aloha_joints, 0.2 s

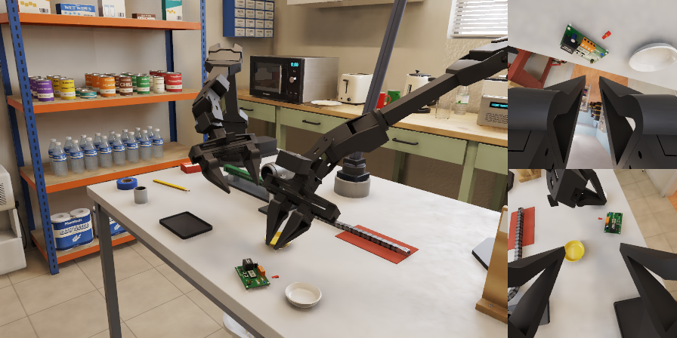R joints 44 32 73 42 45 122, 432 23 979, 7 72 -69, 98 -16 -7, 66. L joints 47 20 104 -56 37 99, 476 166 924, 69 -2 -72, -14 98 -15, 16. Camera 915 603 1256, -63 -71 -31, -75 66 2
[0.829, 0.351, 1.811, -0.978, 0.643, 1.736, 0.24, 0.769, 0.560, 1.281, 0.730, 0.778, 2.135, 1.00]

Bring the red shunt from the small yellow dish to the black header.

[0.822, 0.398, 1.696, -0.743, 0.772, 1.340, 0.24, 0.769, 0.560, 1.281, 0.730, 0.778, 2.135, 1.00]
